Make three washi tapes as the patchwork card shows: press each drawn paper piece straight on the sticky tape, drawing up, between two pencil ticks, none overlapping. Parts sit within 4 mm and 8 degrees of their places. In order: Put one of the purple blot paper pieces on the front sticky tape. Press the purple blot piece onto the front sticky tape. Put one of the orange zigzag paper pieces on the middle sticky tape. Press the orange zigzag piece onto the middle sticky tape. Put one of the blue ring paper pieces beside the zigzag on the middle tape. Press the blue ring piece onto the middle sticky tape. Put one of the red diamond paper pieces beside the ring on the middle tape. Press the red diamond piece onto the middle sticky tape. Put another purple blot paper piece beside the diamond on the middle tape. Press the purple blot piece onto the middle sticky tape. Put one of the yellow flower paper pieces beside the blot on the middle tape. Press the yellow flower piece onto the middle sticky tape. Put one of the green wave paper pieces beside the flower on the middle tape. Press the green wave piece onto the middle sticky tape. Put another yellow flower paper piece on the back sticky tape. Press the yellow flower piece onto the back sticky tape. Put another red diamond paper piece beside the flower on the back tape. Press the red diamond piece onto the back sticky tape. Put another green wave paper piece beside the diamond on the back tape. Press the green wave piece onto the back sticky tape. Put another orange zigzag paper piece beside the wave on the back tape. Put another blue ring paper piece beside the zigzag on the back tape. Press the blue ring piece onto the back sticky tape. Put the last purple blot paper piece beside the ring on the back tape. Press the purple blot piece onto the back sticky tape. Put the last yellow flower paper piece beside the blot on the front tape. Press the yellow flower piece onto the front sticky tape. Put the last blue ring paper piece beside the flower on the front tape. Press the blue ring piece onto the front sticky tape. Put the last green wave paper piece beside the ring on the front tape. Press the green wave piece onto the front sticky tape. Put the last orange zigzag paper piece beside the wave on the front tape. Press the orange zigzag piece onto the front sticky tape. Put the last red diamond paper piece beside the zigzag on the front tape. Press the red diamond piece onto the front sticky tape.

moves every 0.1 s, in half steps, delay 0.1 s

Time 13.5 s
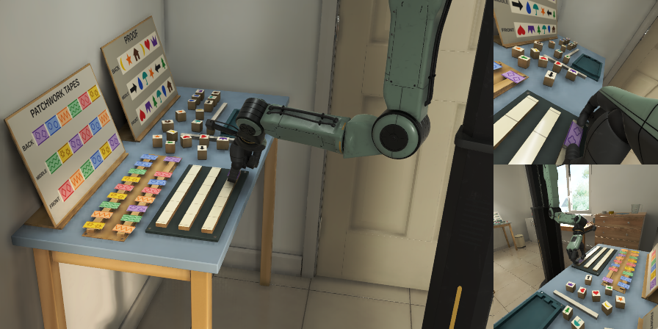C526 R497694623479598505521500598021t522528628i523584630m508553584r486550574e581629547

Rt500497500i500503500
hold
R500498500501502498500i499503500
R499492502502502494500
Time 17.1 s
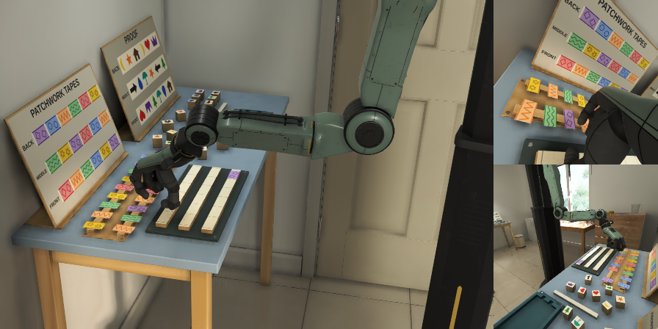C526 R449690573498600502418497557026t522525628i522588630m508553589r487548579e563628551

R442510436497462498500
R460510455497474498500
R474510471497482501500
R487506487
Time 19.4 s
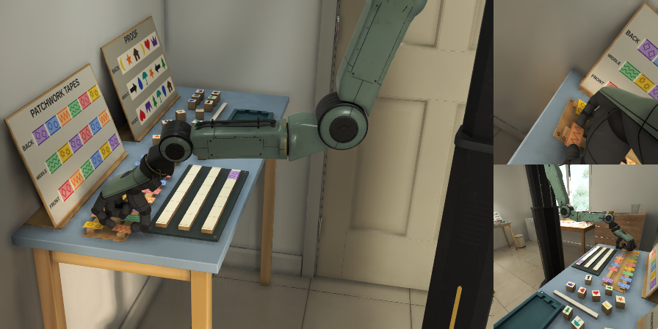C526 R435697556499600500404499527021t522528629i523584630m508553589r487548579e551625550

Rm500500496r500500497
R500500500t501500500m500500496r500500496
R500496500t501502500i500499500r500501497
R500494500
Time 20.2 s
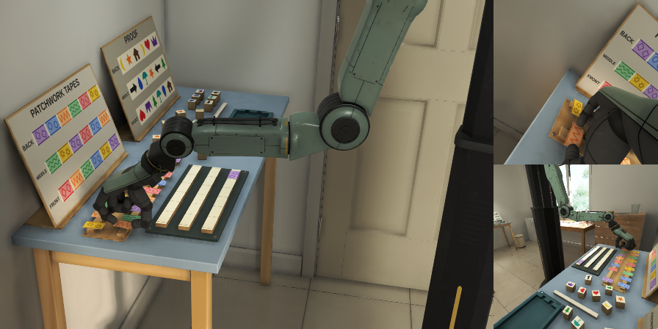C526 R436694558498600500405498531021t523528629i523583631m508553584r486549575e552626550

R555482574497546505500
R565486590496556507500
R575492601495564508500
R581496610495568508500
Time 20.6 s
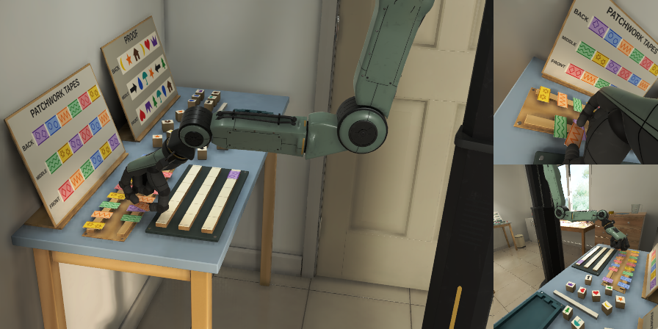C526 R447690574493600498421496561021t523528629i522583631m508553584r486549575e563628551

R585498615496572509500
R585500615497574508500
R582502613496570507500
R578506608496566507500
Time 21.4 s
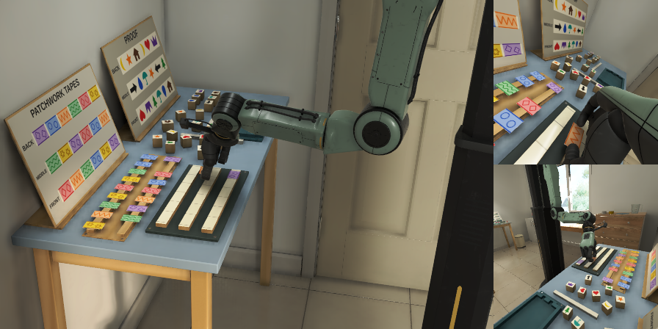C526 R480690619479598503507499600021t523528629i522583631m508553584r486549575e572629552

R515510524500516500500
R508506510
hold
hold
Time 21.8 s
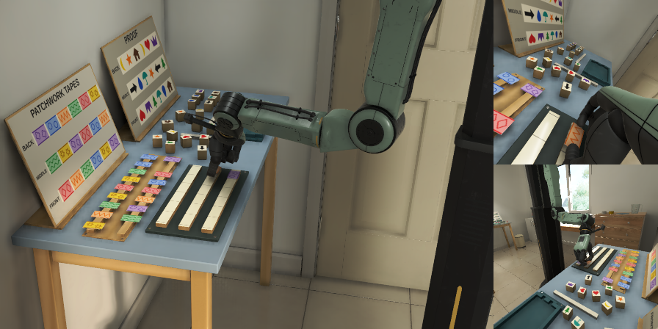C526 R484692626479598505521500598021t523528629i522583631m508553584r486549575e570628553

hold
R498506499499496497500
R496512499501492496500
R497510501
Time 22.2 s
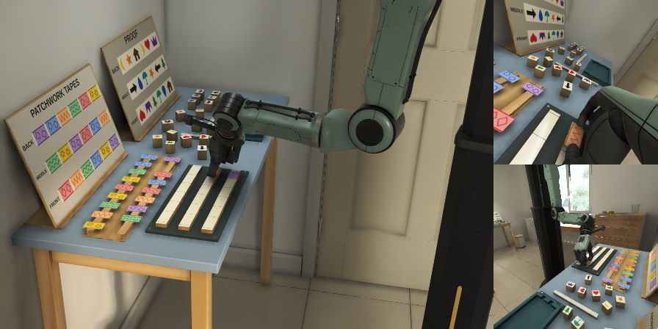C526 R484693626480598504519500598021t523528629i522583631m508553584r486549575e570628553

R498506499
hold
R500502500498500499500
hold
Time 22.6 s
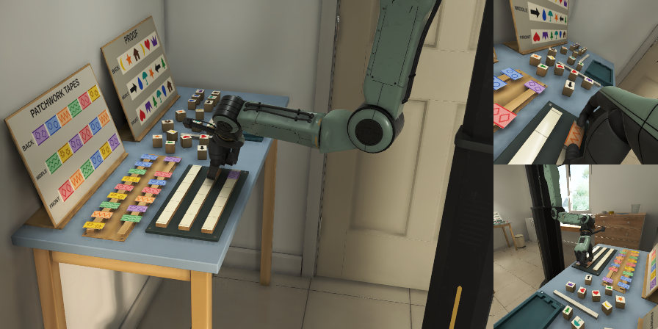C526 R484694626481598504517499598021t522528629i522584631m508553584r486549575e570628553

hold
Rt499501500
Rt500501500i500499500
Rt500499500i500501500
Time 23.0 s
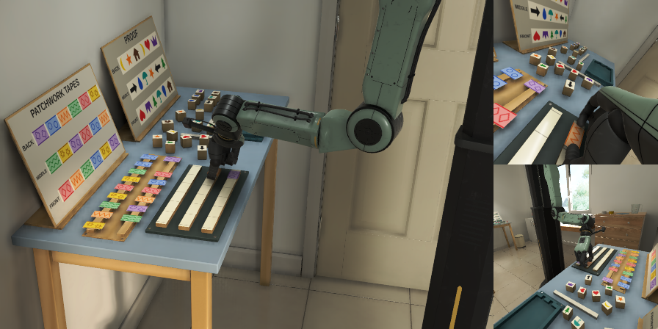C526 R484694626481598504517500598021t522528629i523583631m508553584r486549575e569628553

hold
Ri500502500
Rt501498500
Rt500496500i499503500
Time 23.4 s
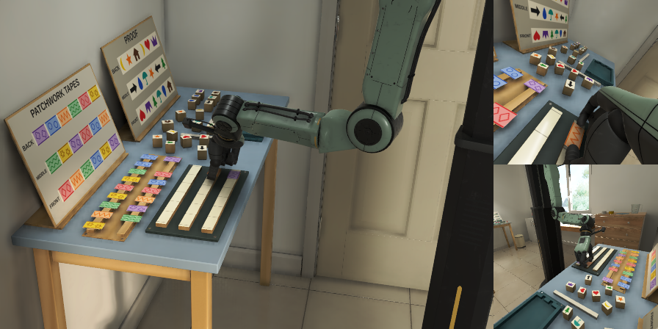C526 R484694626481598504517500598022t522527629i523585631m508553584r486549575e569628553

hold
Rt500499500
Ri500502500
hold
R500492500502500497500
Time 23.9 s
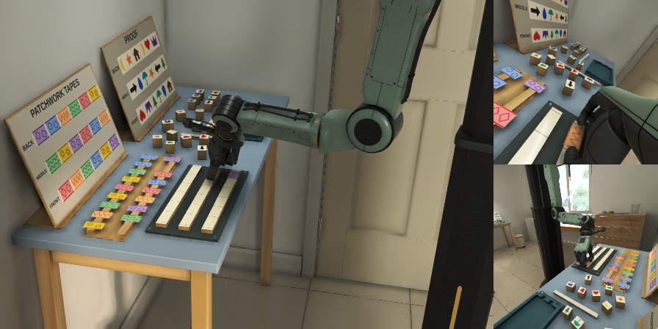C526 R484694626481598504517500598027t522524629i522588631m508553584r486549575e569628553

R500486500503500492500
R498488499m500500502r500499502
R500496500501500498500m500500504r500499503
Ri500499500m500500505r500499504
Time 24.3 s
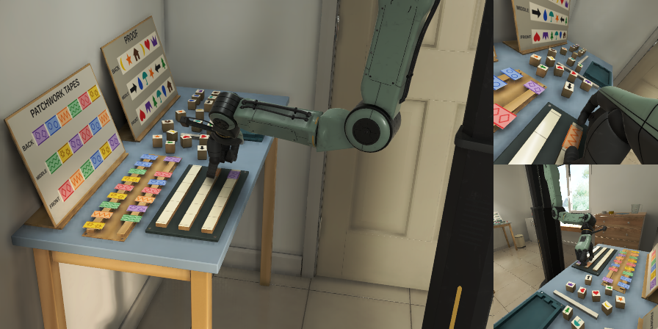C526 R484692626484599505517498598027t523525629i522589631m508553584r487549575e568628554

hold
Rm500500502r500500502
hold
R501502517502500494500
R504502545504502486500
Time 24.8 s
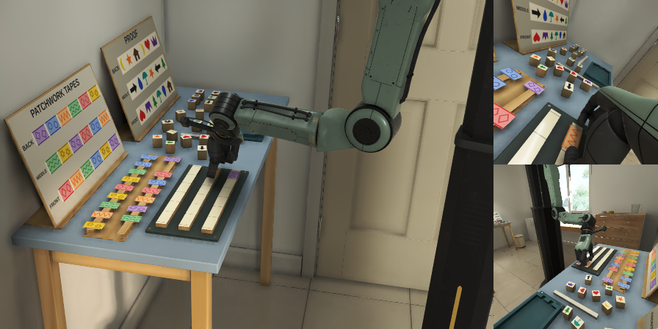C526 R484692626484599505517497598026t523525629i522588631m508553589r487548579e568628554

R503504550504502486500
R500506526
R501508506
R501510498
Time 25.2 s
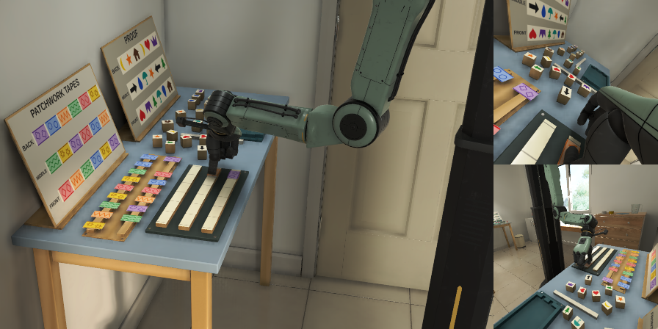C526 R485693634492599507518494598026t523525629i522588631m508553589r487548580e563627557

R501510498
Rt499499501
Rt499499501
hold
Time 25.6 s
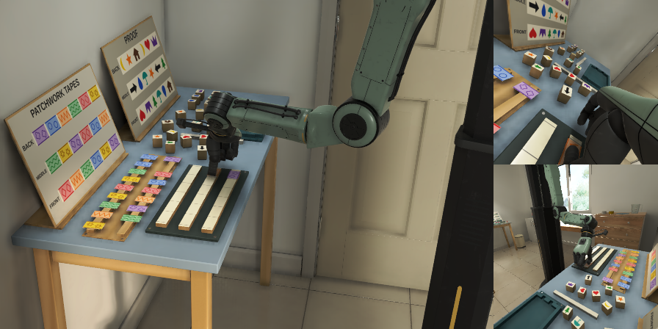C526 R485694634492599508518494598026t523525628i522588631m508553589r487548580e562627558

hold
R492492495501486498500
R477476487502470497500t499499502
R459472478502452497500t500499501
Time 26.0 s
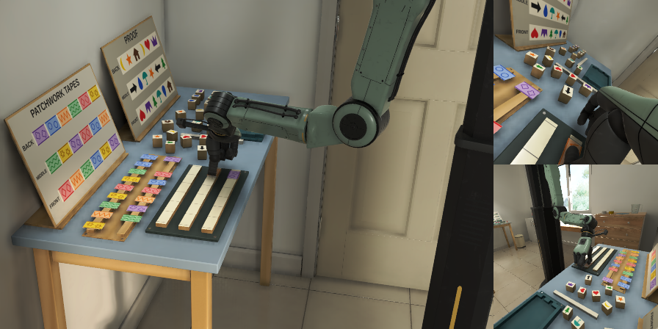C526 R484694633492599507514494599026t522525628i522588631m508553589r487548580e563628557

R449478472501438496500
R446486472501434496500t500500499
R447494475499436497500
R449498476499438497500
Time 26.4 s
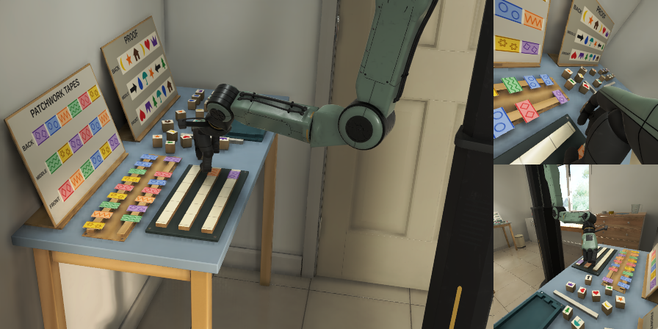C526 R474689628494600505472494596027t522524629i522588631m508553589r487548580e565628556

R449498476499438497500
R452500476499440497500
R452502476500442500500
R452506476498442499500
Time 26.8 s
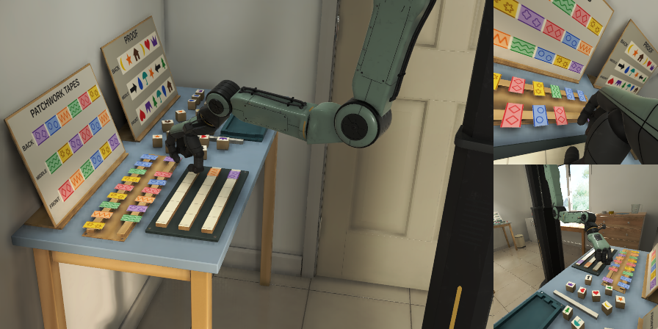C526 R464689623496600503436495576027t522524629i522588631m508553589r487548580e563627558

R450506477499442497500
R453508477499442497500
R457512479499446497500
R464514481498456499500
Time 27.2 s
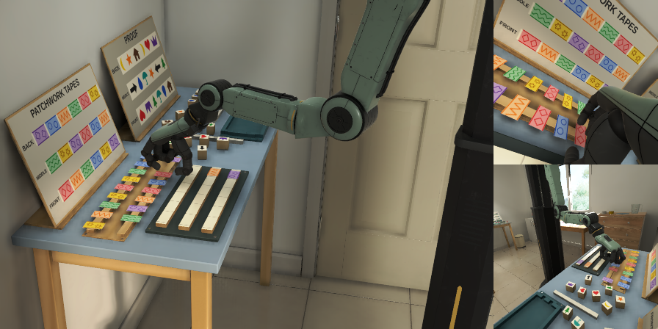C526 R453691617498600501407498536027t522524629i522588631m508553589r487548580e556626563

R475512486498470499500
R487506494
hold
R500500500499500502500
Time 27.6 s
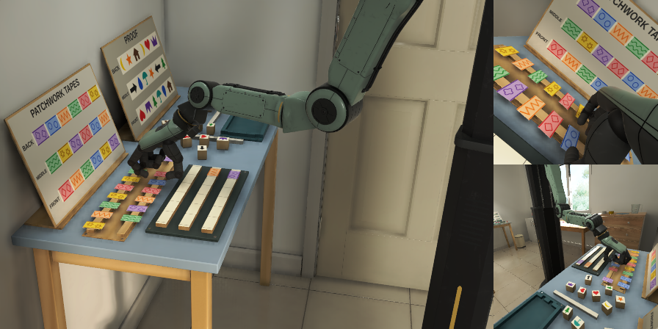C526 R447693614499600501401499514027t522524629i522588631m508553589r487548580e549623567

hold
hold
hold
R500512500
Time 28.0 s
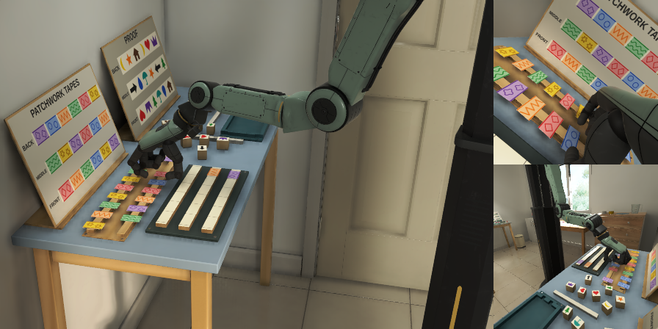C526 R447693614499600500401498514027t522524629i522588631m508553589r487548580e550623568

R503522499
R500518500
R497508501
hold
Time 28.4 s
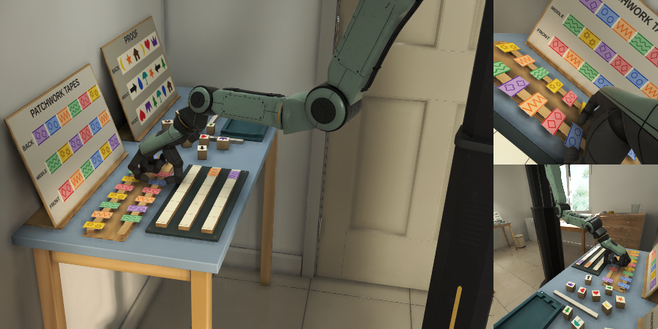C526 R447696614499600500401499514027t522524629i522588631m508553589r487548580e549623568

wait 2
Rt500503500i500496500
Rt501505500i501495500
Ri501495500
Rt500504500i500495500
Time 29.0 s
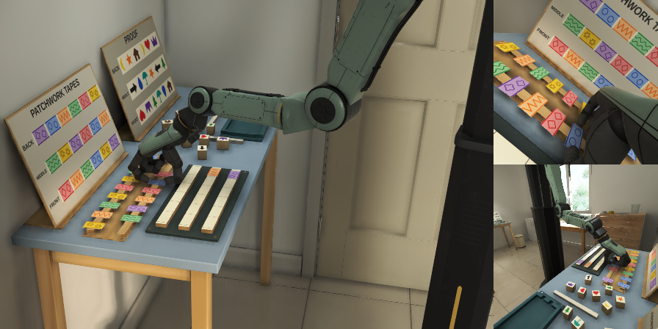C526 R447697614498600500401498514023t522527629i522584631m508553589r487548580e549623568

Rt500499500i500498499
Rm500500497r500500498
Rt500500499m500500496r500500497
R500498500r500500496
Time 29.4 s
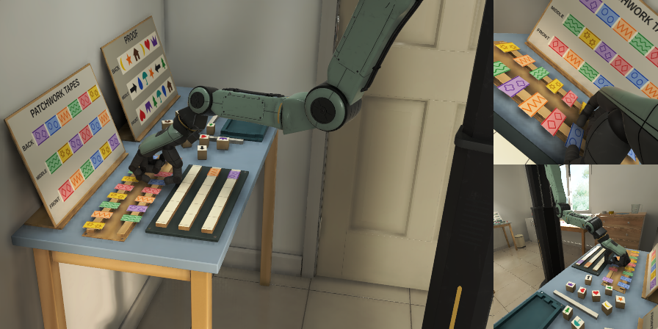C526 R447696614498600500401498514021t522527629i523583631m508553589r487548580e549623568

R500496500m500500497
R500494500
R504486501500508500500
R514476500499520502500r500501499
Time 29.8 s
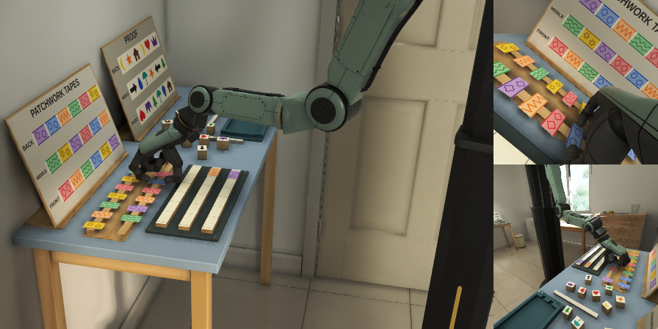C526 R447696614499600500401499514021t522527629i523583630m508553584r487548575e549623568

R526474500497534505500
R536480500496546507500
R542486498496552507500
R542490498494554506500
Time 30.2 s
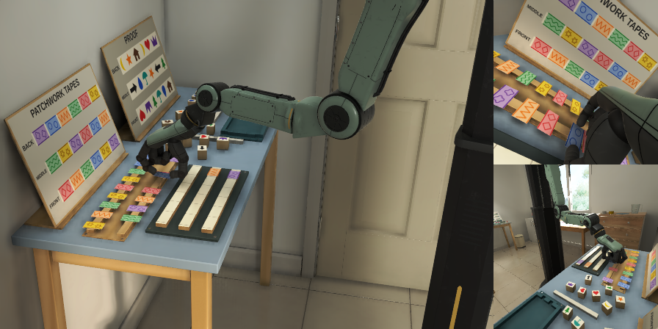C526 R452691614495600499407496538021t522527629i523583630m508553584r487549574e557626562

R539494499495552504500
R539496499497552505500
R540498500497552505500
R539500499496554507500
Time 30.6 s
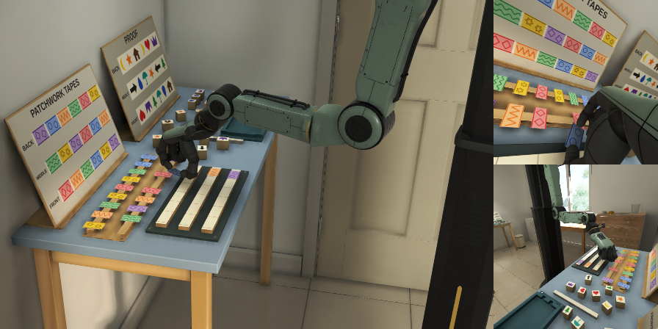C526 R460689614491600498426495567021t522527629i523583630m508553584r487549574e566628555

R542500498496556507500
R542502498497556505500
R542504498495556504500
R544508498494560506500
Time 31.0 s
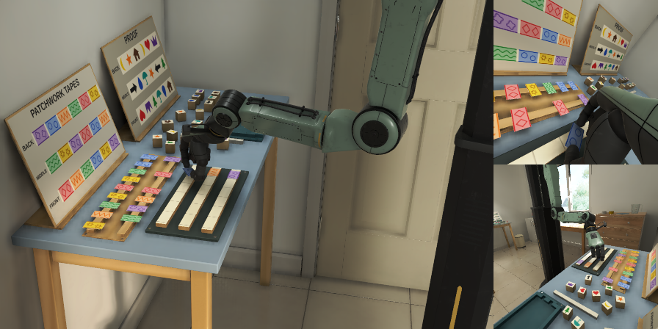C526 R470689614484599500465494594021t522527629i523583630m508553584r487549574e572629552

R547508497493564507500
R542510498494556506500
R532514499496542502500
R518514498497526501500
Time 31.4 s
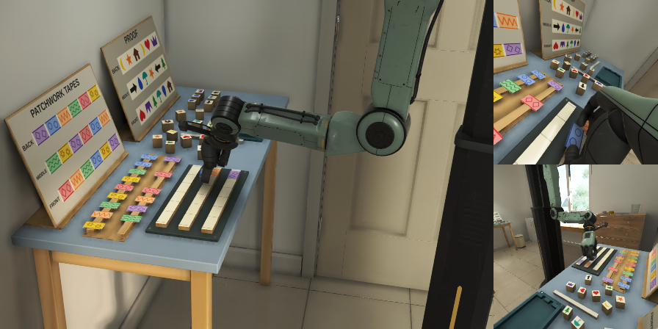C526 R479690614479598504509498600021t522527629i523583630m508553584r487549574e573629551

hold
hold
hold
hold
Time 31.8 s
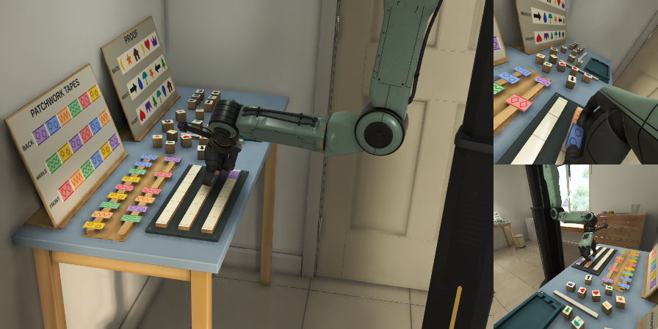C526 R482692613478598505521500598021t522527629i523583630m508553584r487549574e572629551

R499508502499502497500
R496514502499504494500
R496512502499504494500
R500508500
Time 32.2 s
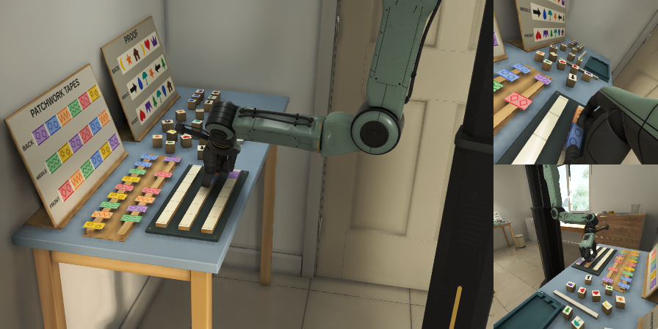C526 R481694614481598505523500597021t522527629i523583630m508553584r487549574e570629552

hold
hold
R500500500i500499500
Ri500499500
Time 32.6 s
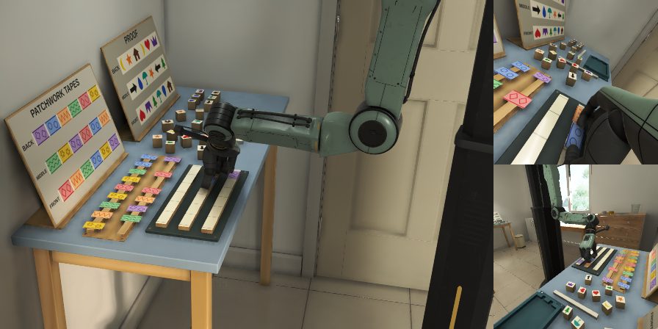C526 R481694614482598505523500597021t522527628i523583630m508553584r487549574e569628552

Rt500499500i500501500
hold
Rt500498500i500502500
hold
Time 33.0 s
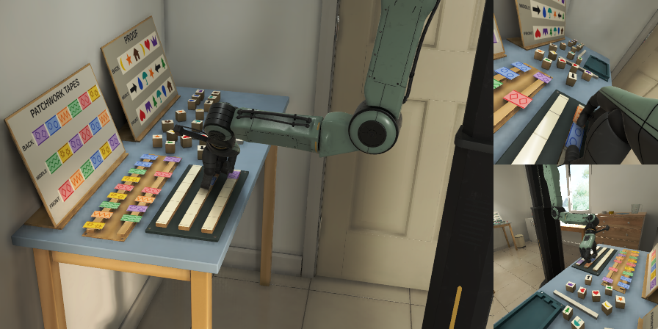C526 R481694614482598505523499597023t522526628i523584630m508553584r487549574e569628552

Rt500498500i500504500m500500502r500499502
Ri499503500m500500503r500499503
hold
R500492500502500497500
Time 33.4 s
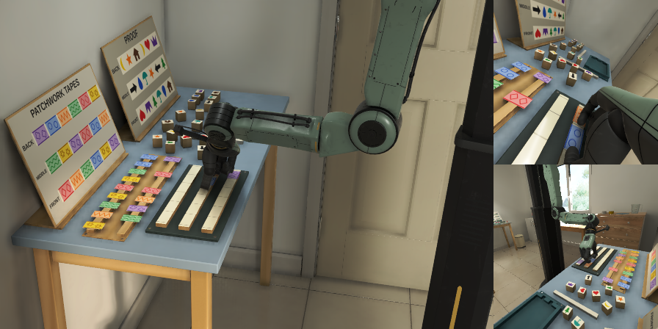C526 R481694614482598505523500597026t522524628i522587630m508553586r487548577e569628552

R498486499503500492500
R498490499m500500501r500500501
Rm500500502r500500502
Rm500500502
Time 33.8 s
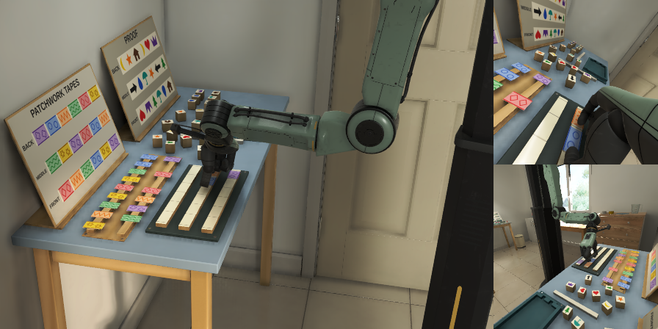C526 R481693614485599506523497597027t522524628i522587630m508553587r487548578e568628552

Ri500501500m500500502
R501500506501500498500
R505500529503500492500
R508500550503502485500
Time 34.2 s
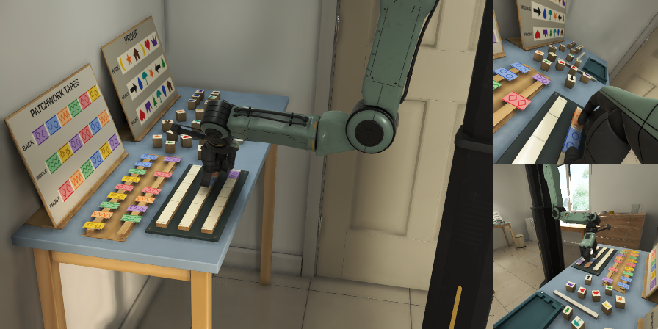C526 R482693615486599507523497597027t522524628i522588630m508553589r487548579e568628552

R505504539
R500506514501500496500
R500510500
R501510498
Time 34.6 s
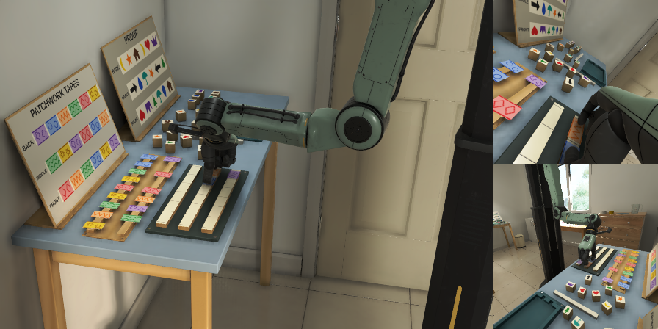C526 R482694622493599507523494597027t522524628i522588630m508553590r487548579e563628555

R501508498
Rt500500501
hold
hold
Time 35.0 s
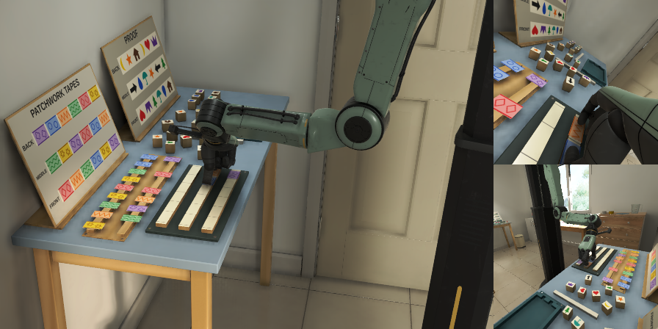C526 R482694621493599507523495597026t522525628i522588630m508553590r487548579e563628555

R492490502503486499500
R481474504502470497500t500500502
R468472505502454497500t500500501
R458478506501440496500t500500499
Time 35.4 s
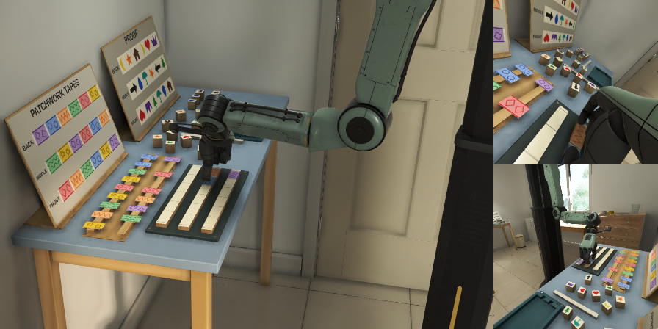C526 R479691622493600507508494599027t522525629i522588630m508553590r487548579e564628555

R456486505499436497500t500500499
R458492506501440498500
R461498505501444498500
R461500505499444497500
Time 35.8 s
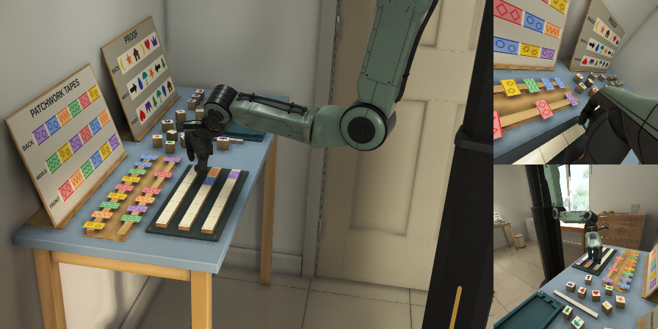C526 R470688623494600504463494593026t522525628i522588630m508553590r487548579e566628555

R462502506499446497500
R462502506501448498500
R463502505501448498500
R465504503499448497500
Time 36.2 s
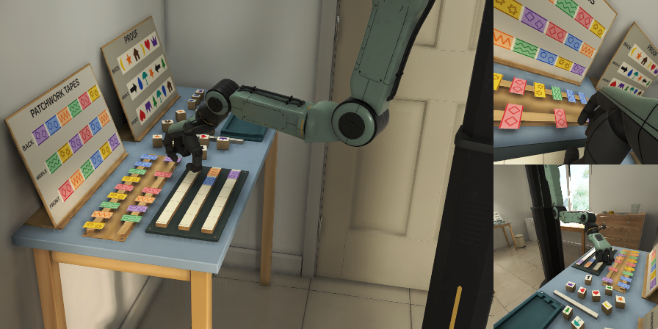C526 R462689624496600502429495570027t522525629i522588630m508553590r487548579e562627558

R463506505499448497500
R462510506498448499500
R463510505498450499500
R469512504499456497500
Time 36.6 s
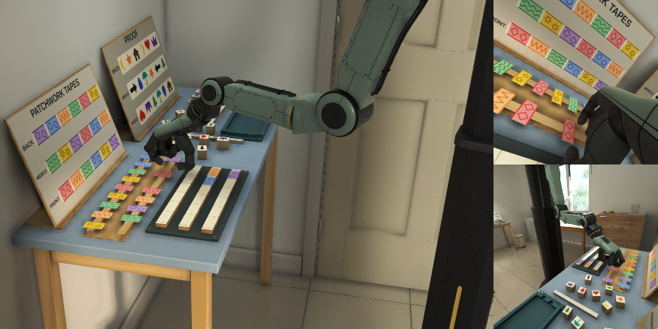C526 R454691625498600501407497537027t522525629i522588630m508553590r487548579e555625566

R475514502499466497500
R487510501498482499500
R497502501
hold
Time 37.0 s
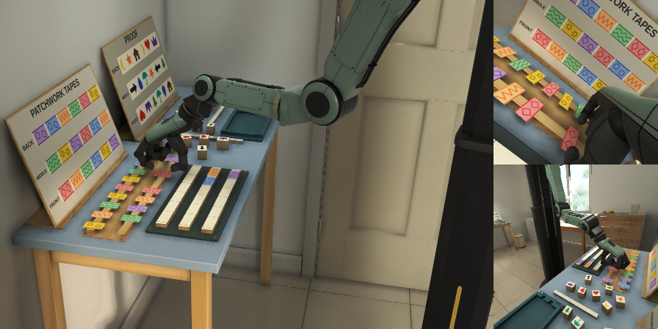C526 R450693625499600500402499517027t522525629i522588630m508553590r487548579e548622572

hold
R501514498
R500528500
R498522499
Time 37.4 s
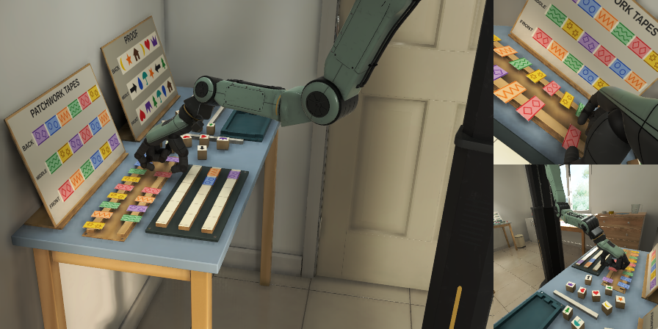C526 R450695625499600500402499517027t522525629i522588630m508553590r487548579e548622573

R497508501
hold
hold
hold
Rt500503500i500497500
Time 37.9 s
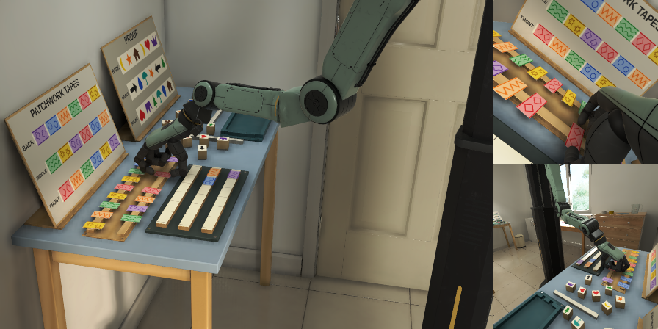C526 R449697625499600500402499517026t522525628i522588630m508553590r487548579e547621573

Rt500505500i501493500
Ri500495500
Rt500501500i500499500
Rm500500499r500500499
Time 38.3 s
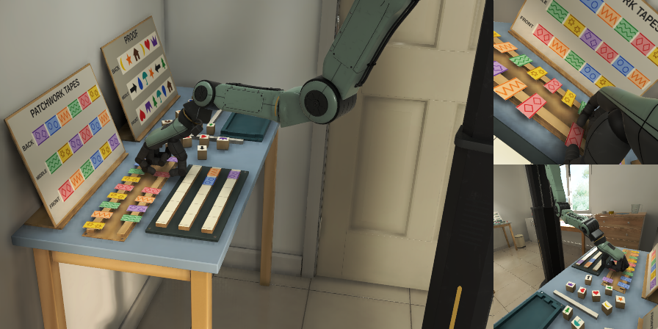C526 R449697625499600500402499518021t522528629i523584630m508553590r487548579e547621573

Ri500499500m500500497r500500497
Rt500501500i500498500m500500496
R500498500m500500496r500501497
R500496500
R500494500i500498499m500500498r500501498
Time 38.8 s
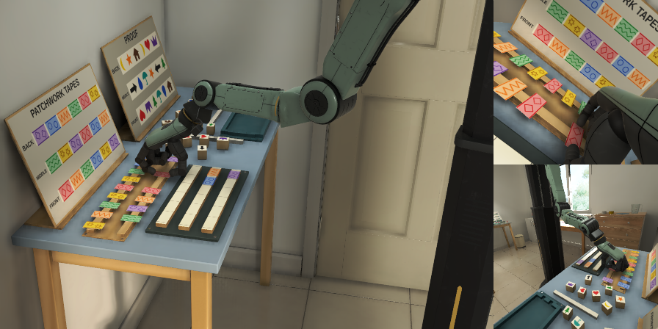C526 R449696625499600500402499518021t522528629i523584631m508553586r487549576e547621573

R505488496499508502500t500502499r500500499
R514476490498520503500
R521474483498532503500
R527480477497542505500
